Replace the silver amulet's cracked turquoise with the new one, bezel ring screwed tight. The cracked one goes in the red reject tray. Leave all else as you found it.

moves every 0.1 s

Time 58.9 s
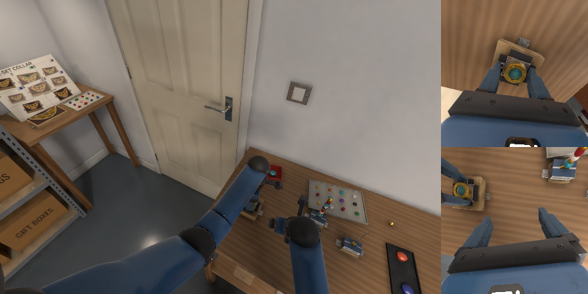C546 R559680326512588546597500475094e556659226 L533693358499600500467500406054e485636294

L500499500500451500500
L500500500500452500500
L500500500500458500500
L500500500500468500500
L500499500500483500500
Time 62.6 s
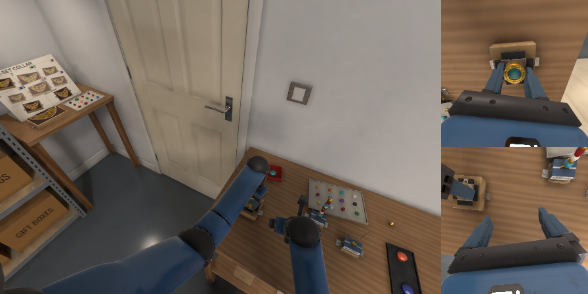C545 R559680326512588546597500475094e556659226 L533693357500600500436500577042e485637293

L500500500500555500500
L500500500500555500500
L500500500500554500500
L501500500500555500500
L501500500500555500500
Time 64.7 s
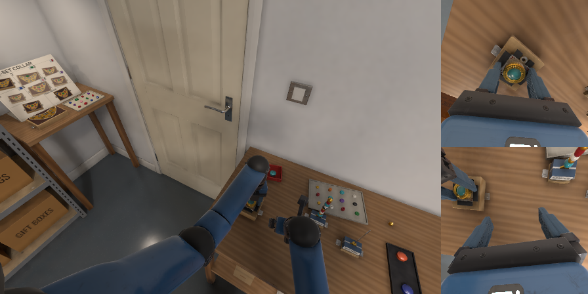C545 R559680326512588546597500475094e556659226 L533693358500600500600500505054e485636294

L500500499500450500500
L500500500500447500500
L500500500500446500500
L500499500500445500500
L500499500500445500500
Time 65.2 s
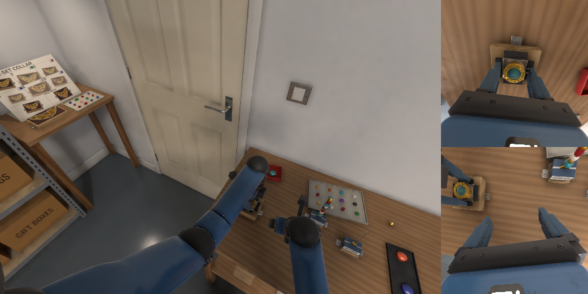C546 R559680326512588546597500475094e556659226 L533693358500600500548500588054e485637294

L500500500500445500500
L500500500500445500500
L500500500500446500500
L500500500500446500500
L500500500500445500500
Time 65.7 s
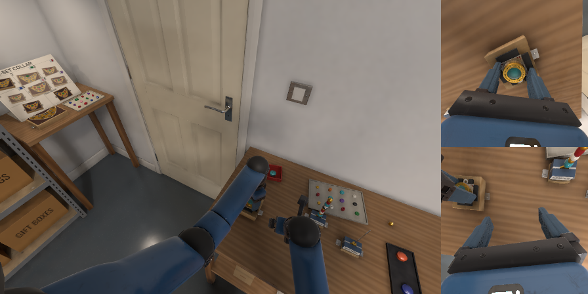C546 R559680326512588546597500475094e556659226 L533693358500600500458500591054e485637293

L500499500500445500500
L500499500500445500500
L500500500500446500500
L500500499500446500500
L500499499500445500500
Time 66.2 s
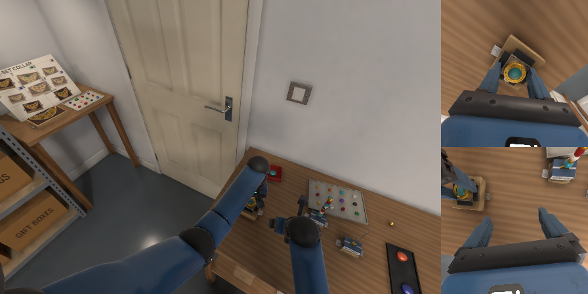C546 R559680326512588546597500475094e556659226 L533693358500600501400500500054e485637293

L499500500500445500500
L499500500500445500500
L500500500500445500500
L500499500500445500500
L500499500500446500500
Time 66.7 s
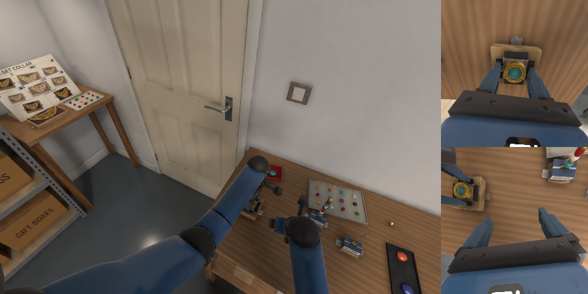C546 R559680326512588546597500475094e556659226 L533693358499600500441499419054e485636294

L500500500501446500500
L500500500501445500500
L500500499500447500500
L500500500500455500500
L500500500500465500500
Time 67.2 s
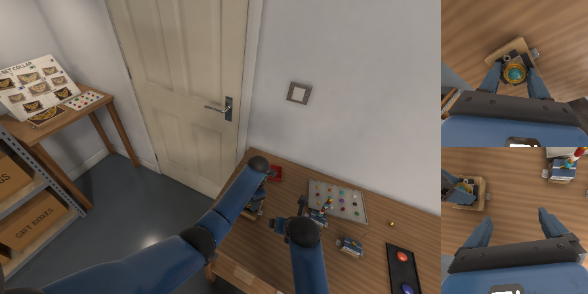C545 R559680326512588546597500475094e556659226 L533693358499600500534500406054e485636294

L500499500500480500500
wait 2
L500500500500500500460
L500500500500500500460
L500500500500501500460
hold
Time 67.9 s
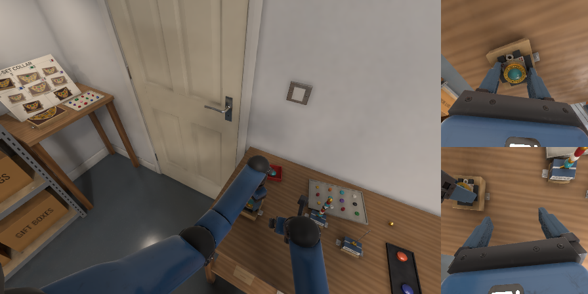C546 R559680326512588546597500475094e556659226 L533693358499600500550500413054e485636294

hold
L500499499500500500460
L500499499500500500490
L500499500500500500490
L500499500500500500490
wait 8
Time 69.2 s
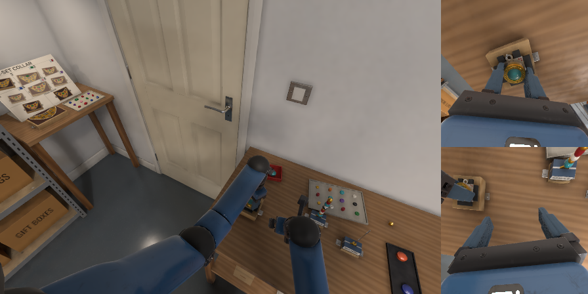C546 R559680326512588546597500475094e556659226 L533693358499600499550500413042e485636294

L499499500500513500500
L499499500500527500500
L499499500500539500500
L499499500500547500500
L500499500500551500500
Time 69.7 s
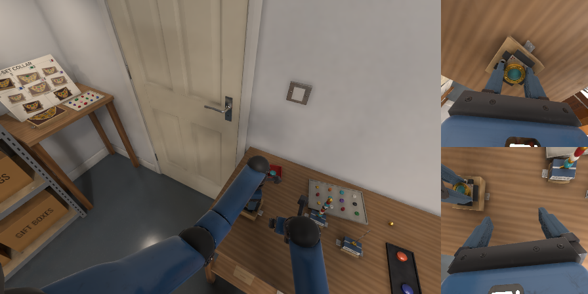C546 R559680326512588546597500475094e556659226 L533693357499600500487500401042e485636294

L500499500500552500500
L499499500500552500500
L499499500500552500500
L499499500500551500500
L500499500500551500500
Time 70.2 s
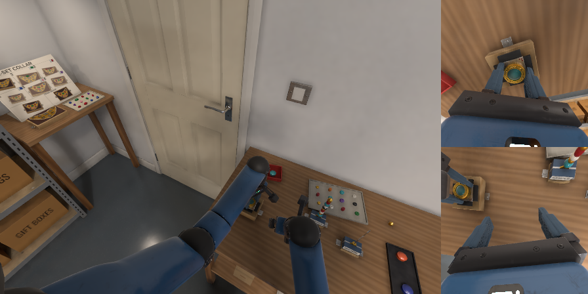C545 R559680326512588546597500475094e556659226 L533693357500600500410500456042e485637293

L500499501500552500500
L500499501500552500500
L500499501500552500500
L500499501500552500500
L500499501501552499500
